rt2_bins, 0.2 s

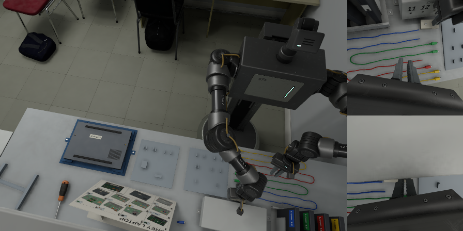R 591 -34 24, 0 0 -100, 18 -98 0, 8. L 457 119 123, 30 -11 -95, -33 -94 1, 13. Base. Camera 787 -319 1239, -42 -10 -90, -23 97 0

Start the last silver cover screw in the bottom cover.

0 128 126 141 128 125 131 255 136 121 128 127 133 136 212 128 128 128
